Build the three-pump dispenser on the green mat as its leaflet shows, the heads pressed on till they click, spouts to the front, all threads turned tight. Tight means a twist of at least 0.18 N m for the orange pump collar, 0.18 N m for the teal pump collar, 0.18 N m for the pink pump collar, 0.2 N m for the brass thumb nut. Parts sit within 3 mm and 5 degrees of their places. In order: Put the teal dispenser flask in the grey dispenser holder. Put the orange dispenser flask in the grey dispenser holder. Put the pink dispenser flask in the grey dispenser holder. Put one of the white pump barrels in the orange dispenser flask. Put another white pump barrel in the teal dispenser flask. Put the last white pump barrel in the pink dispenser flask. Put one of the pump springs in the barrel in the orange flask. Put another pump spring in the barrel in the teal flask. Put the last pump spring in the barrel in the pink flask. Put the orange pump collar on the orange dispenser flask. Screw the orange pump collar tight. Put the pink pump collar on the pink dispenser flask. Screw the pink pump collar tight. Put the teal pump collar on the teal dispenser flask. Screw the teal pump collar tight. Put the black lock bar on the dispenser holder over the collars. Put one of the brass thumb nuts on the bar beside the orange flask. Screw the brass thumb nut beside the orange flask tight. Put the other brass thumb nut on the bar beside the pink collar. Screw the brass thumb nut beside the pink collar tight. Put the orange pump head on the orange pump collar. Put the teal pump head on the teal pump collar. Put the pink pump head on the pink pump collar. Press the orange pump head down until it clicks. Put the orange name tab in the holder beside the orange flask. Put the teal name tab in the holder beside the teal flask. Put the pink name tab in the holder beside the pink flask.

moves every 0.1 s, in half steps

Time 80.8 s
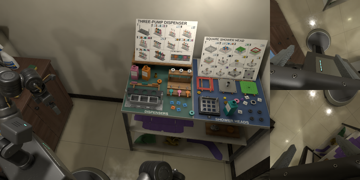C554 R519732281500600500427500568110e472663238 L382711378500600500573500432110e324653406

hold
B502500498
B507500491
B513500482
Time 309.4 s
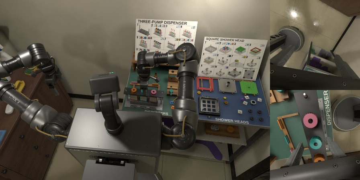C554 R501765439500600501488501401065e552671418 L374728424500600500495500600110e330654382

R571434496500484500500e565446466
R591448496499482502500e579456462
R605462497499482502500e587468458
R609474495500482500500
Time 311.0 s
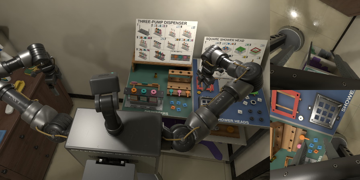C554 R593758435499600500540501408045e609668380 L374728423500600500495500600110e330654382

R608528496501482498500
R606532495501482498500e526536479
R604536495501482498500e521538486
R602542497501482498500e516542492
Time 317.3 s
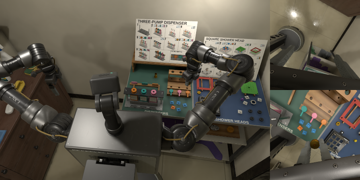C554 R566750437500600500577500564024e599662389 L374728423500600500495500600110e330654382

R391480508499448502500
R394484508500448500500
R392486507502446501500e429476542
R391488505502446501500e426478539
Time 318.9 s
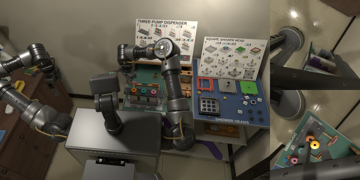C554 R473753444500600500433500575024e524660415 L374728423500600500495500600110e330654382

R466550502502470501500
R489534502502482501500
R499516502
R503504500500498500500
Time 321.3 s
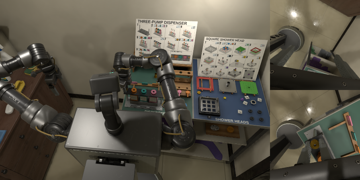C554 R468771444500600500549500587023e521681420 L374728424500600500495500600110e330654382

R500500500499622502500e498494499
R500500500500620500500
R500498500500620500500e500500500
R500498500499620502500e501490498
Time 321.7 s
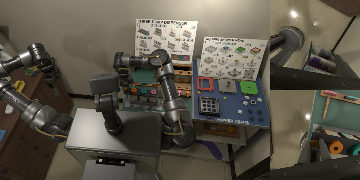C554 R468771444500600500599500515023e521681420 L374728424500600500495500600110e330654382

R500498500499620502500e500498500
R500498500500620500500e500500500
R500498500500620500500e500500500
R500498500500618500500e500500500
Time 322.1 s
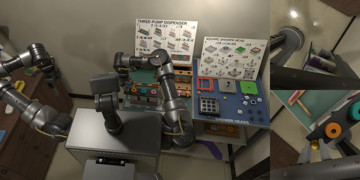C554 R468771444500600500574501432023e521681420 L374728424500600500495500600110e330654382

R500498500499620502500e503496500
R500498500499620502500e498494499
R500498500500622500500e498496499
R500498500500620500500e500500500
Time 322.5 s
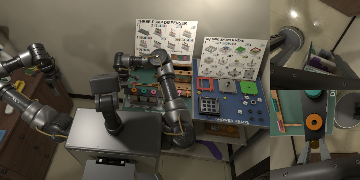C554 R468771444500600501493501400023e521680420 L374728424500600500495500600110e330654382

R500498500499620502500e502504501
R500498500499620502500e500500500
R500496500499620502500e502504501
R500496500499614502500e502504501
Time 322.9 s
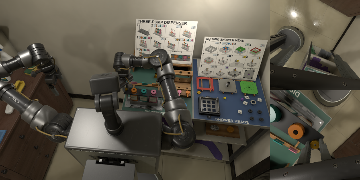C554 R468771445500600501425500434023e521681420 L374728424500600500495500600110e330654382

R500496500499584502500
R500496500499550502500
R500496500500522500500e500500500
R500496500500506500500
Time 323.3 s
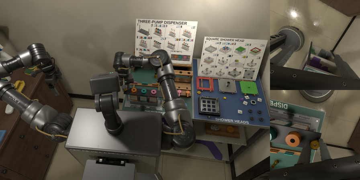C554 R468771445500600500404500472023e521683421 L374728424500600500495500600110e330654382

hold
hold
R500500500
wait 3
R500500500500500500510
hold
hold
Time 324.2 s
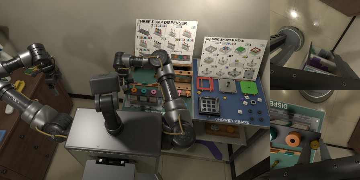C554 R468771445500600500404500472023e521682421 L374728423500600500495500600110e330654382

hold
hold
hold
R501498498500486500500
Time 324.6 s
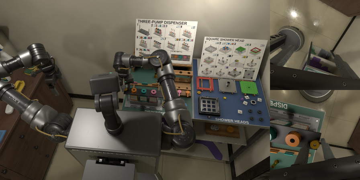C554 R468771445500600500404500471033e521682421 L374728424500600500495500600110e330654382

R501498498500452500500
R500498500500418500500
R498498499500396500500e492474494
R498498499502386501500
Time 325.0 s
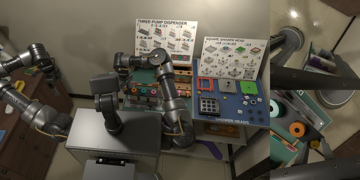C554 R468771445499600500441500419033e520679420 L374728424500600500495500600110e330654382

R501500498502382501500e489466492
R501500498501380498500
R500498500501380498500
R500500500500380500500
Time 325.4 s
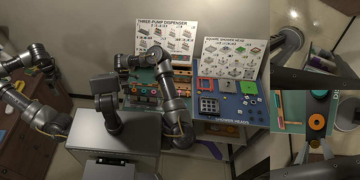C554 R468771444500600500525500403033e517672418 L374728423500600500495500600110e330654382

R501500498500380500500e496486495
R503500500502380501500e503498500
R502498501502382501500e506504502
R502498501501380498500e502504501
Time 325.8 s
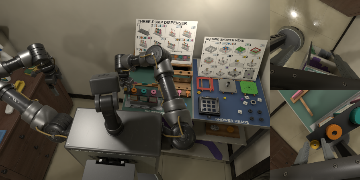C554 R468771444499600500591501459033e517671417 L374728423500600500495500600110e330654382

R500500500501380498500
R498500499500378500500e498496499
R501500498500378500500e503504502
R500500500502380501500e502502501
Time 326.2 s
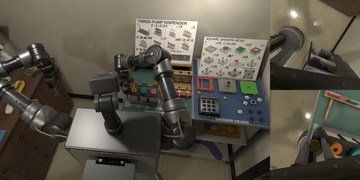C554 R468771444500600500593500536033e517671417 L374728423500600500495500600110e330654382

R502500501502380501500e500500500
R503500500501382498500e500500500
R501500498501380498500e502502501
R498500499500380500500e500500500
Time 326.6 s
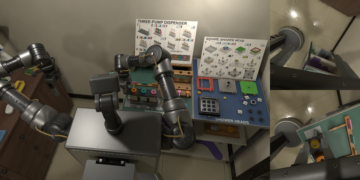C554 R468771444500600500520500598033e517671417 L374728424500600500495500600110e330654382

R500500500500380500500e498498499
R502498501500380500500e498498499
R500498500500378500500e502502501
R500500500502388501500
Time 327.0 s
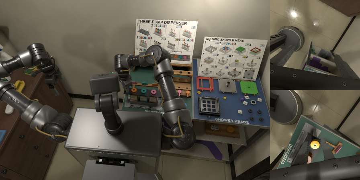C554 R468771444499600500436499577033e517670417 L374728424500600500495500600110e330654382

R501500498503410500500e495490496
R501500498501438498487
R500500500498470499500
hold
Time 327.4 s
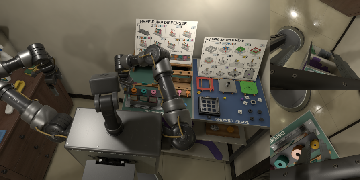C554 R468771444500600500412500548023e515669417 L374728423500600500495500600110e330654382

hold
R500500500502512501500
R500500500500538500500
R500500500500568500500
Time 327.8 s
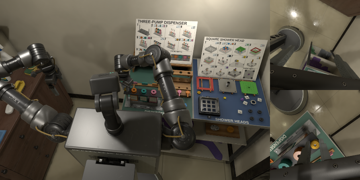C554 R468771444500600500423500564023e516670417 L374728423500600500495500600110e330654382

R500500500499596502500
R500500500499612502500
R501500498500616500500
R501500498500616500500
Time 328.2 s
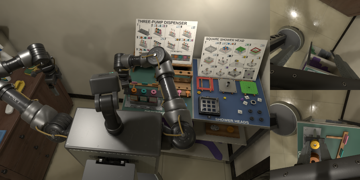C554 R468771444500600500494500600023e519675419 L374728424500600500495500600110e330654382

R501500498499618502500
R501500498499618502500
R501500498499618502500e505514504
R501500498500616500500
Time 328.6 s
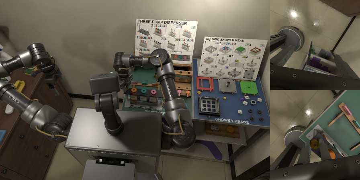C554 R468771444499600501572500569023e521681420 L374728424500600500495500600110e330654382

R501500498500618500500e500500500
R501500498499620502500e498494499
R501500498499618502500e500500500
R501500498499616502500e500500500
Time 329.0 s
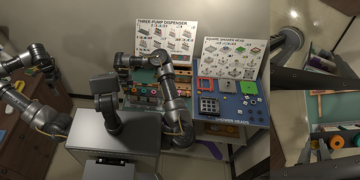C554 R468771445500600501599501488023e521681420 L374728424500600500495500600110e330654382

R501500498499618502500e500500500
R501500498499618502500e497502500
R501500498499618502500e500498500
R501500498499618502500e502504501
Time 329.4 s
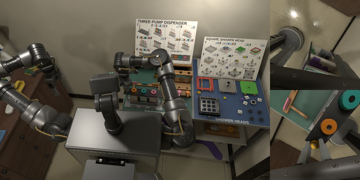C554 R468771444499600501554501416023e521681420 L374728424500600500495500600110e330654382

R501500498499616502500e497502500
R500500500499618502500e498496499
R500500500499618502500e500500500
R500500500499616502500e502504501
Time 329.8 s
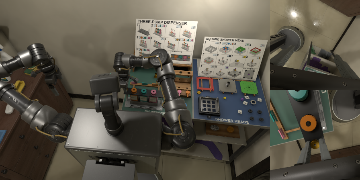C554 R468771444499600501471501404023e521681420 L374728423500600500495500600110e330654382

R500500500499618502500e502504501
R500500500499620502500e500500500
R500500500499618502500
R500500500499604502500
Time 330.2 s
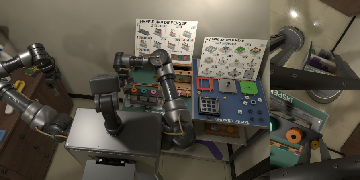C554 R468771444500600501412500452023e521682421 L374728423500600500495500600110e330654382

R500500500499570502500
R500500500499538502500
hold
R500500500500504500500
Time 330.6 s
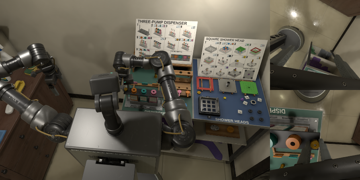C554 R468771444500600500401500486023e522685421 L374728423500600500495500600110e330654382

hold
hold
R500500500500500500510
hold
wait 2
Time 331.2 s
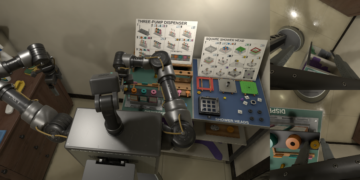C554 R468771444500600500401500486033e522685421 L374728423500600500495500600110e330654382

hold
hold
R501500498500486500500e501488498
R501500498500452500500
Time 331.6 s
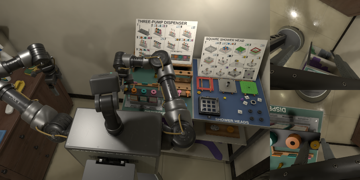C554 R468771444500600500402500482033e522684421 L374728424500600500495500600110e330654382

R500498500500418500500
R500500500500394500500
R500500500500384500500e492472494
R500500500500380500500
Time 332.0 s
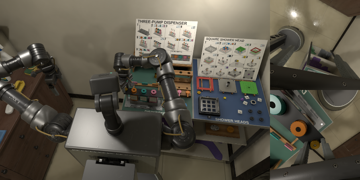C554 R468771444500600500448500415033e520679420 L374728424500600500495500600110e330654382

R500498500502380501500
R501500498502382501500e487466490
R501498498501380498500
R501498498501380498500
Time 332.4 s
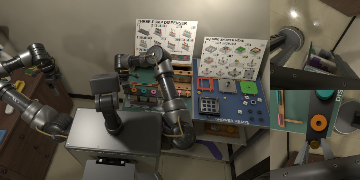C554 R468771444500600500534500406033e517672418 L374728423500600500495500600110e330654382

R500500500500380500500e494488495
R500500500500382500500e500500500
R500500500502382501500e505506504
R502500501502378501500e503504502
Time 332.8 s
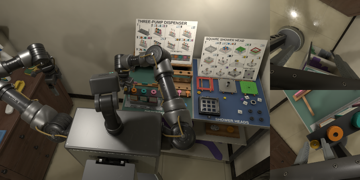C554 R468771444499600500594501467033e517671417 L374728424500600500495500600110e330654382

R502500501501380498500e498498499
R500498500501380498500e498498499
R498498499500382500500e500500500
R500500500500380500500e502502501
